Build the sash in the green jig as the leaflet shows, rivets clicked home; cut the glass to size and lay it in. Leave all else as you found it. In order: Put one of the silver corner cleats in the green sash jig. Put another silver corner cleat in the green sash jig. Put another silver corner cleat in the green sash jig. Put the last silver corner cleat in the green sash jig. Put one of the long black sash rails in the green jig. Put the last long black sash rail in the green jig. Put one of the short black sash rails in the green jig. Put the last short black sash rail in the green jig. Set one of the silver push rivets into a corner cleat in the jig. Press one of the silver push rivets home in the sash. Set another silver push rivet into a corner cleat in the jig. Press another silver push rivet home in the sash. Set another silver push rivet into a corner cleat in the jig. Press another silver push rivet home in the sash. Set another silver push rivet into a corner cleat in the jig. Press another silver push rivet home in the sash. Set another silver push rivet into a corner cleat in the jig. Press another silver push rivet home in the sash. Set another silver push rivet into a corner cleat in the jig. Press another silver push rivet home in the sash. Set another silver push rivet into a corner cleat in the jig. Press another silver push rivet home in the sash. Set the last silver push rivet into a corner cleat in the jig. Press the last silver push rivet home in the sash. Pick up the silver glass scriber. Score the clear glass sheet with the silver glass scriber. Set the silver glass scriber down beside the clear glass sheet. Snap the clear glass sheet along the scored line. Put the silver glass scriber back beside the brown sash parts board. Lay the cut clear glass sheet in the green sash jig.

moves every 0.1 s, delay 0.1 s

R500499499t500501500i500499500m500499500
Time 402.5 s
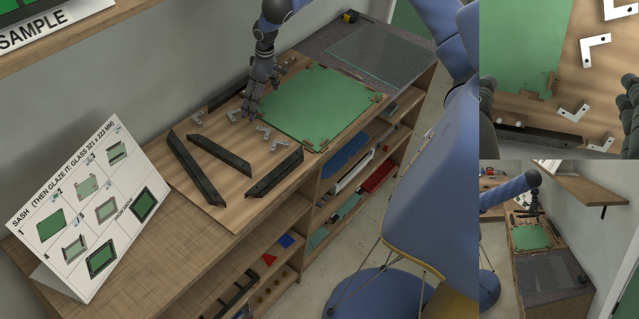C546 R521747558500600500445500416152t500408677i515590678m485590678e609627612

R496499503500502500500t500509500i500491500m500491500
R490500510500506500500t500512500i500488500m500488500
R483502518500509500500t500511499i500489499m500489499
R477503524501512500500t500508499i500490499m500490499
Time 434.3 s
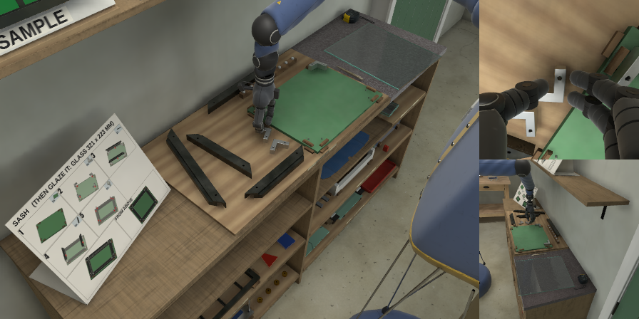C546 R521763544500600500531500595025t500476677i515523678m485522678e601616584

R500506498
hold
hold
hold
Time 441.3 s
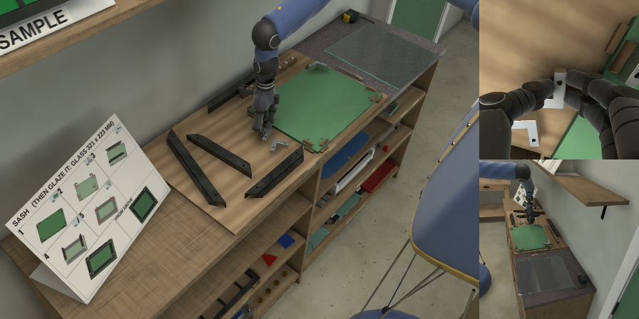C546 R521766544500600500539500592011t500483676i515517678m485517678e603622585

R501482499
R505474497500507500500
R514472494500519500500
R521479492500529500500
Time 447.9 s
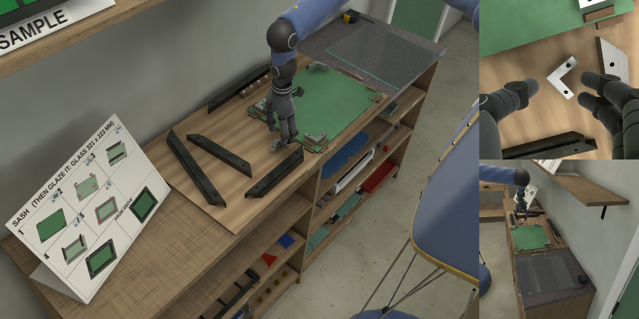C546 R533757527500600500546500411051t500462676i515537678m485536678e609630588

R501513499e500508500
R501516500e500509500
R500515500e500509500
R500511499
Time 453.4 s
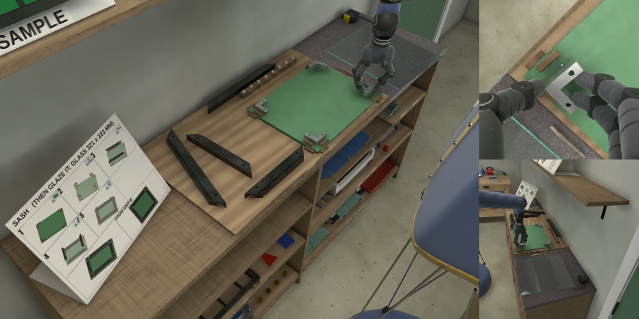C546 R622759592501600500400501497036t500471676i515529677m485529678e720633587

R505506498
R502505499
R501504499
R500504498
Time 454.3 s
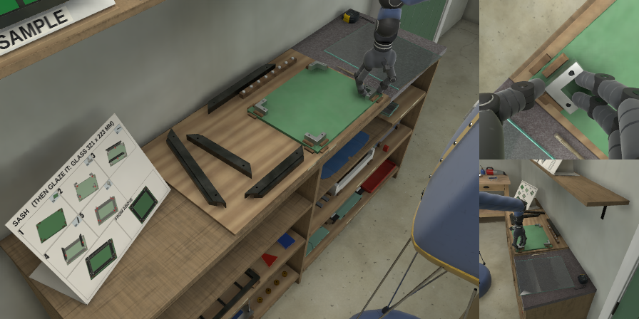C546 R624763592501600499400501497036t500471676i515529677m485529678e721634587

Rt500499500i500501500m500501500
Rt500498500i500502500m500502500
Rt500497500i500503500m500503500
Rt500496500i500504500m500504500
Rt500495500i500505500m500505500
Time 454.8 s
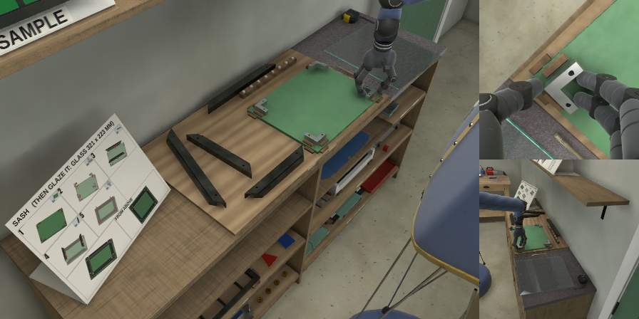C546 R624763592501600499400501497042t500467676i515532678m485532678e721634587

Ri500503500
hold
Rt500499500
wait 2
R501496498
R500485498
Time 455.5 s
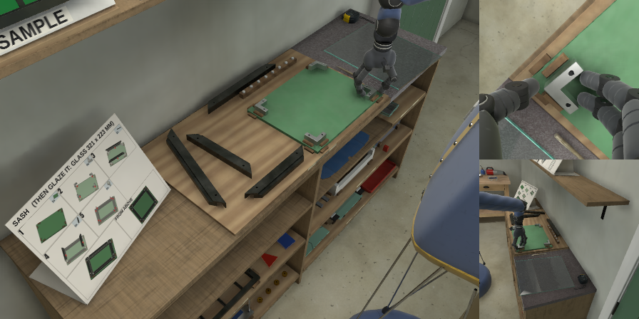C546 R624763592501600499400501497050t500463676i515536678m485536678e721634587

R497475496
R485475486500499500500e492494505
R471480475500497500500e474493512
R462488469500496499500
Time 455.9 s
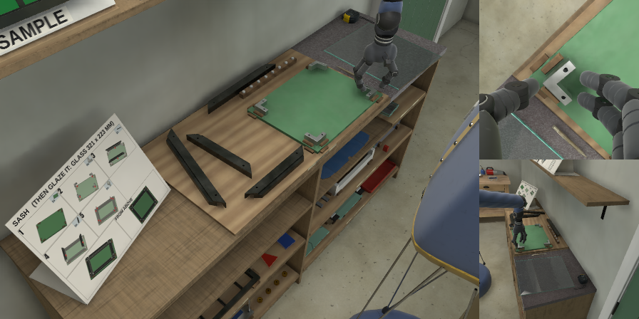C546 R619754589501600499400501496051t500463676i515536678m485536678e717632589

R459496466500496500500
R458499465500496500500
R459499464500496500500
R459498464499496501500e450498511
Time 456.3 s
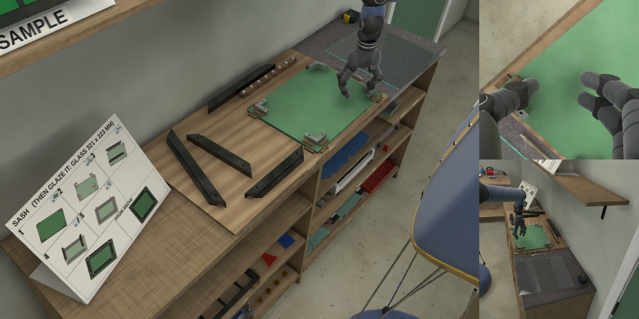C546 R603753576501600500400501490051t500463676i515536678m485536678e701631594

R460498465499496501500e449496509
R459498465500496501500
R458498464500495500500
R458498465500495500500
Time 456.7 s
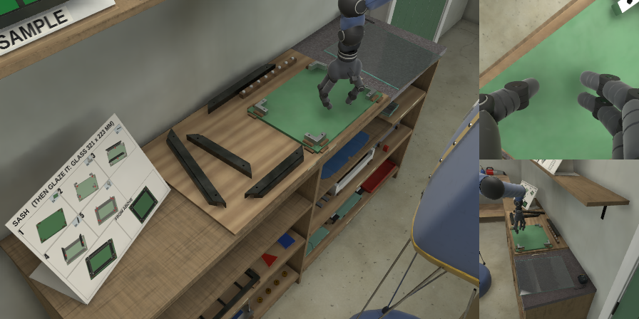C546 R582753560501600500401501483051t500463676i515536678m485536678e670630599

R459499465500496501500e449501500
R459499464499496501500e448501497
R459498465499496501500e446502494
R459498465500496501500e447502492
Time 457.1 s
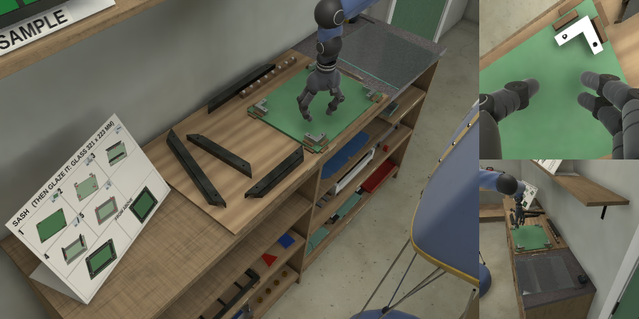C546 R564753545501600499403501477051t500463676i515536678m485536678e644631598

R459499465500496501500e446499490
R459499464500496500500e443490486
R459498465500496501500e445489483
R459498465500496501500e450496482
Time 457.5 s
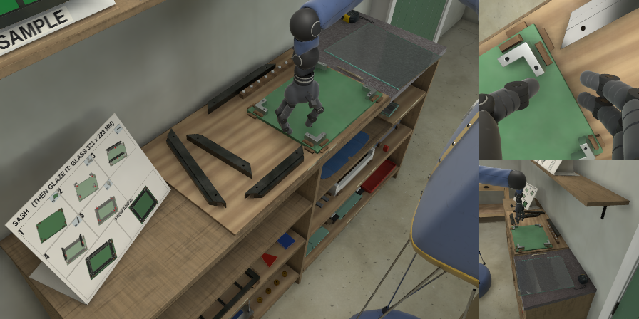C546 R545753530501600500404501471051t500463676i515536678m485536678e618627591

R460498465500496501500e453501481
R459498465500495501500e454503479
R459498466500495501500e456503478
R459499465500496500500e456504476
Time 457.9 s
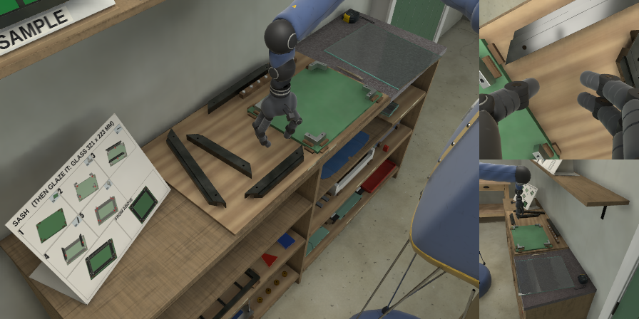C546 R526753515501600500407501464051t500463676i515536678m485536678e595627582

R458498465500496501500e457502473
R459500465500496501500
R459498465500496501500
R460499465500496501500
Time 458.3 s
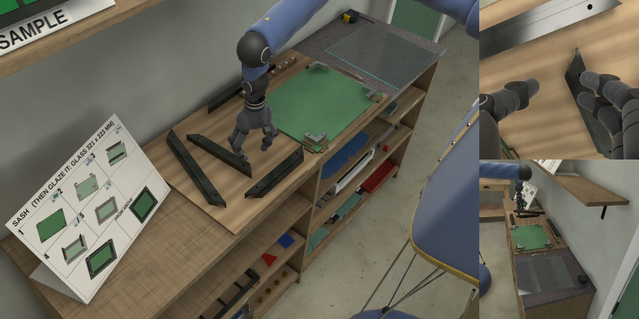C546 R507753501501600500409501459051t500463676i515536678m485536678e576629569

R459498465500496501500e463502468
R459498465500496501500
R460498465500496501500e466501464
R464500468500496501500
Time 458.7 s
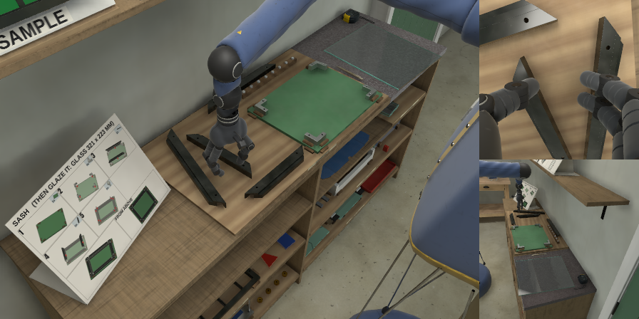C546 R491753488501600500411501454051t500463676i515536678m485536678e563629557

R470502474501497501500e472486466
R481507484501498501500e481490476
R491508492e492501491
R499507498
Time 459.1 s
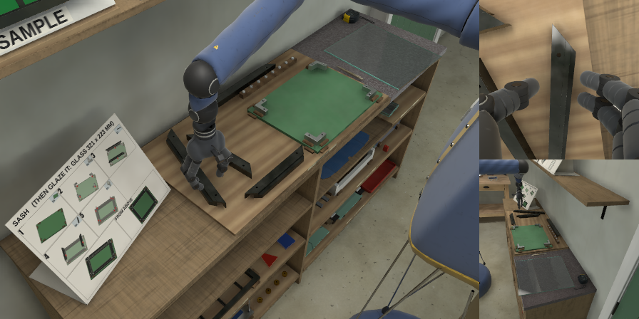C546 R477755477501600500414501450051t500463676i515536678m485536678e550626542

hold
hold
hold
hold
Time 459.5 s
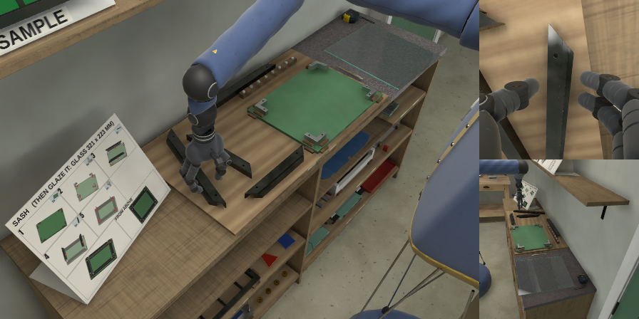C546 R477756477500600500414500450051t500463676i515536678m485536678e550627542

R500499498
hold
R500499498
hold
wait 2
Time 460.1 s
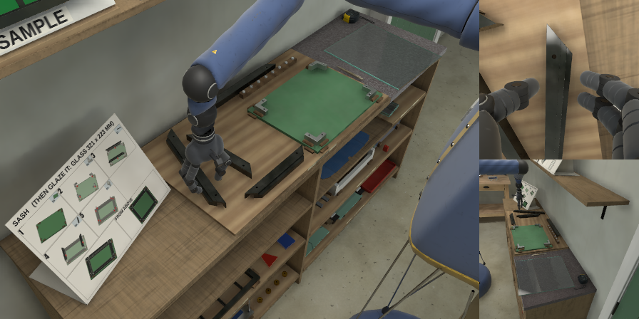C546 R477756476500600500414500450051t500463676i515536678m485536678e550627542

R494500509
R487501521
R481502533
R478503539
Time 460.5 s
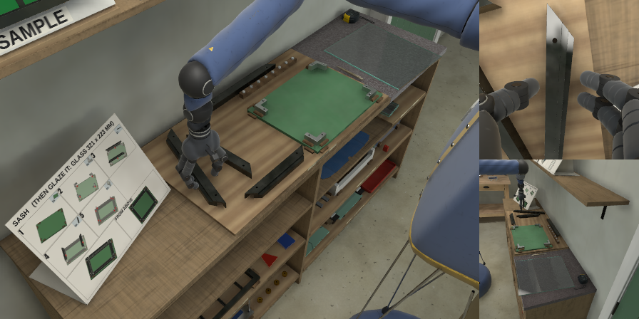C546 R473757483500600500414500450051t500463676i515536678m485536678e551627543

R477504540e501504502
R479507535e498505499
R487513521e497509496
R495518507
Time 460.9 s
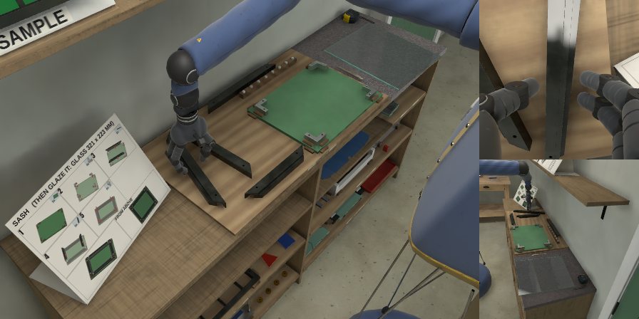C546 R463760500501600500414500450051t500463676i515536678m485536678e551628544

R500516501
R501511499
R501505498500499501500
hold
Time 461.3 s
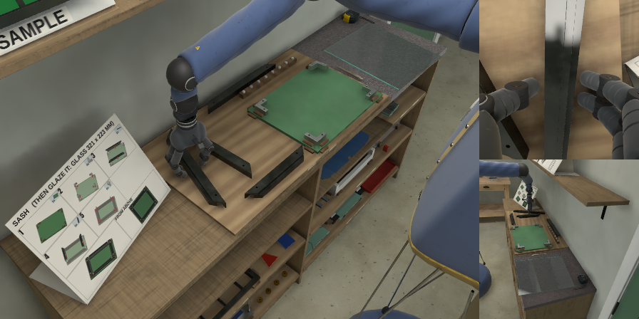C546 R463767501500600500414500449051t500463676i515536678m485536678e551633543

hold
Rt500503500i500497500m500497500
Rt500504500i500496500m500496500
hold
Rt500504500i500496500m500496500
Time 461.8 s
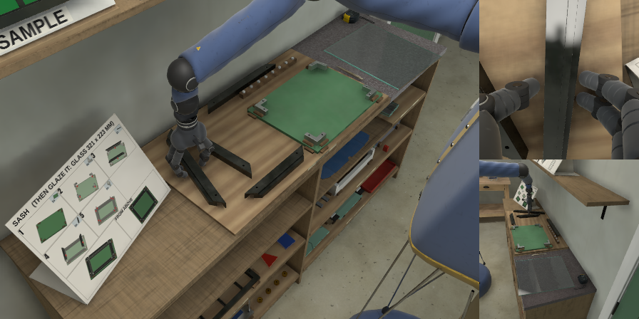C546 R463767501500600500414500449046t500465676i515533678m485533678e551633543

Rt500504500i500496500m500496500
Rt500504500i500496500m500496500
Rt500505500i500501500m500496500
Rm500501500
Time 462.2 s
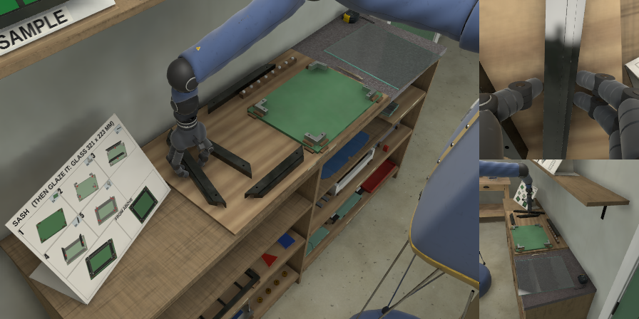C546 R463767501500600500414500449039t500468676i515530678m485529678e551633543

Rt500505500
Rt500505500
Rt500505500
Rt500501499
Rt500509497i500494499m500493499
Rt500518494i500487497m500486497
Rt500525491i500482495m500482495
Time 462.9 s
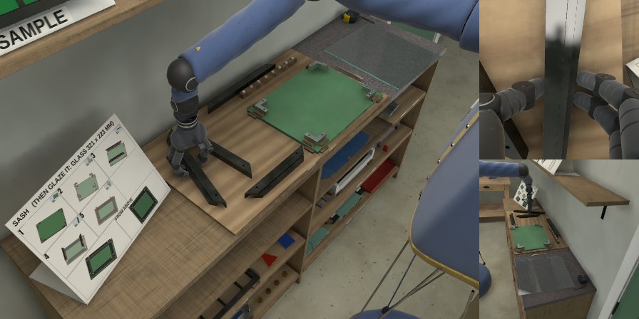C546 R463767501500600500414500449035t500472676i515530677m485529678e551633543

hold
Rt500524491i500483495m500482495
hold
Rm500482494
hold
R500497499
R500487499
R502476500
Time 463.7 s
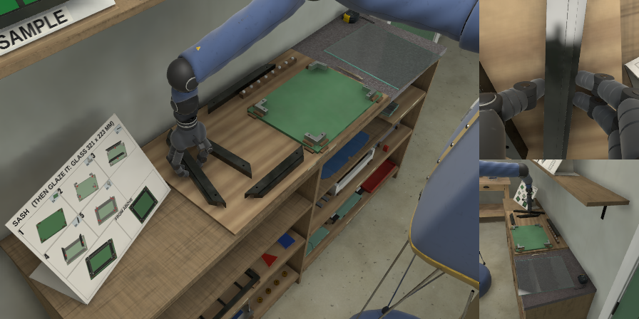C546 R463766501500600500414500449032t500474676i515529677m485528678e551633543

R510468506500495500500
R521469514500489500500e516474519
R532479522500483500500e523476526
R540491528500479499500e527483529
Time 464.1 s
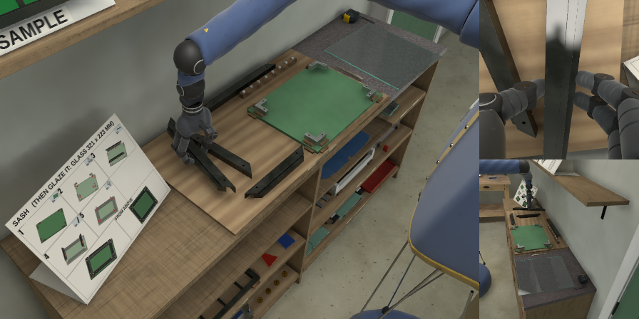C546 R472754507499600500423499436032t500474676i515529677m485528678e559621552

R542497529500477499500e529486529
R542498529500477499500
R541497529500477499500
R542497530500477499500
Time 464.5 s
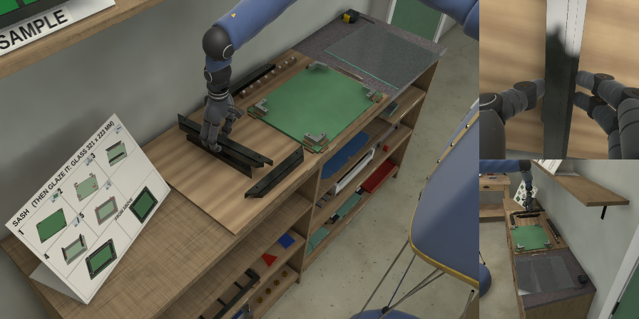C546 R488753518500600500446500416032t500474676i515529677m485528678e570616562

R542497529500477500500e534487525
R543497528500477500500e533486522
R542497529500477499500e535488522
R541498530500477499500e540499525
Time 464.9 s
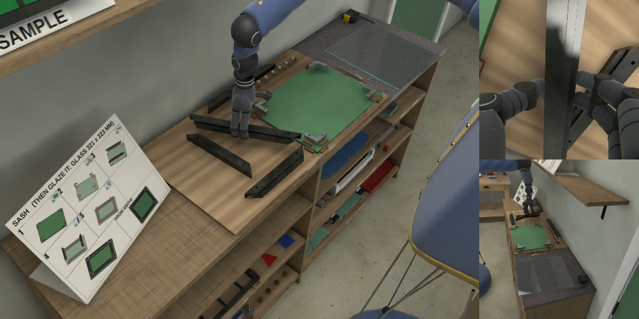C546 R509753533500600500484499401032t500474676i515529677m485528678e590608576

R538497533500477499500e543507526
R536498536501477499500e543507524
R530499540501476500500e543511522
R524499543500476500500e539509518
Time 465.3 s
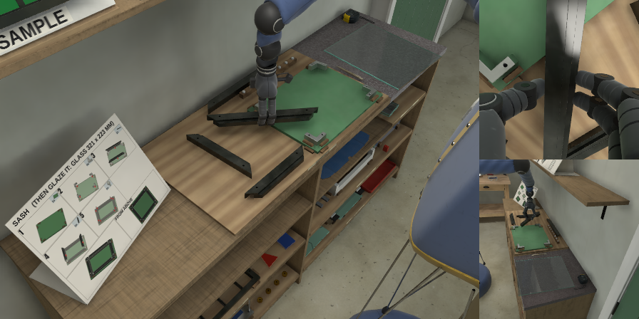C546 R525753550499600500520500402032t500474676i515529677m485528678e610611587

R522499546500477499500e534505514
R520499546501477499500e533510513
R521500545501478500500e531510511
R520499543501479500500e531509510
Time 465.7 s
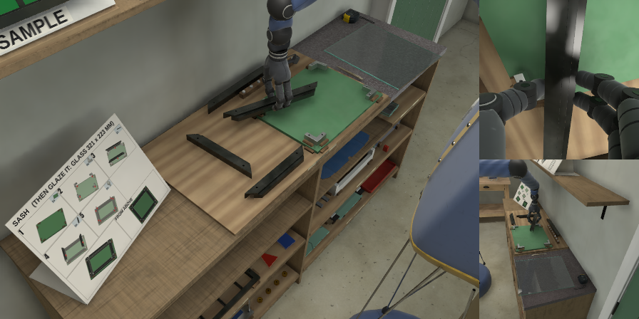C546 R534754570500600499553499415032t500474676i515529677m485528678e625614593

R517498538501481500500e528514509
R514499530501484500500
R509499520501489500500
R505498511501494500500
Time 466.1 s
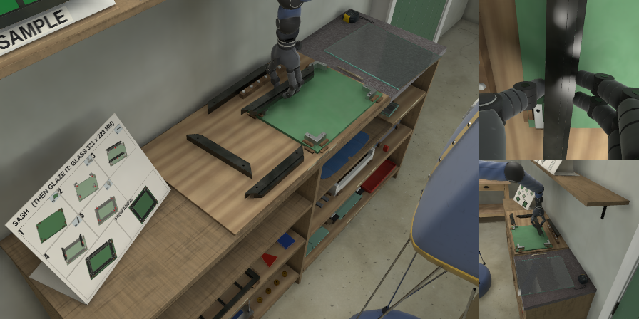C546 R541754584500600499572500431032t500474676i515529677m485528678e635616596

R502498504
hold
hold
hold
R506500510
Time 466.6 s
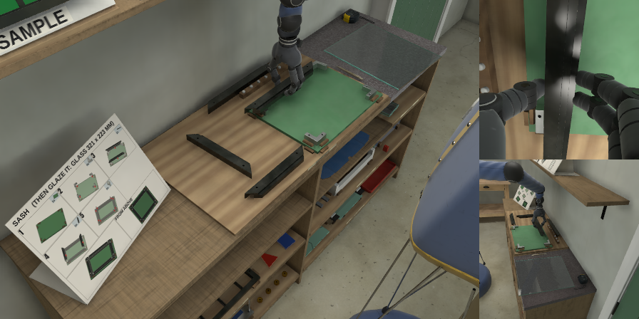C546 R541754586500600500573500432032t500474676i515529677m485528678e636616596

R511502522
R515503530
R515504533e511503502
R512504526e506503501
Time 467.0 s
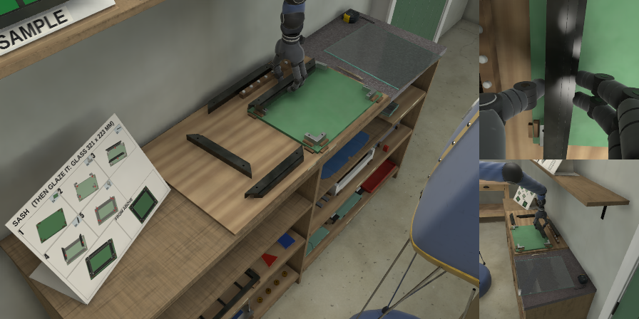C546 R545755595500600500573500432032t500474676i515529677m485528678e641618597

R507504516e507510502
R504505507e505515502
R502505501e501516501
R500504498
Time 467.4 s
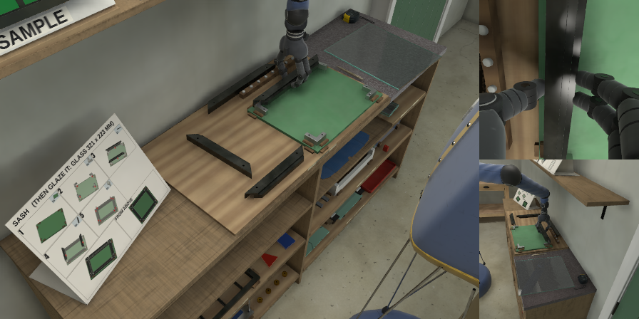C546 R549759603500600500573500432032t500474676i515529677m485529678e644620598

R500504498
hold
hold
R500498498
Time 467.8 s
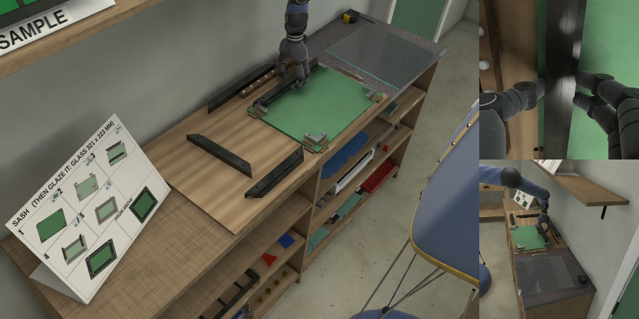C546 R549761603500600500573500432032t500474676i515529677m485529678e644623598

hold
hold
R501502499
R501506499
R500507498
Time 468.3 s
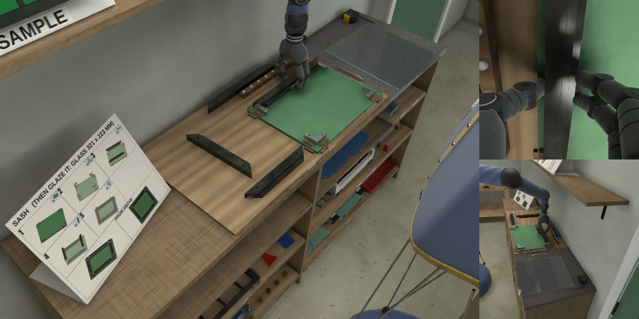C546 R549762603500600500573500432032t500474676i515529677m485529678e644623598

R500505498
hold
R501501499
hold
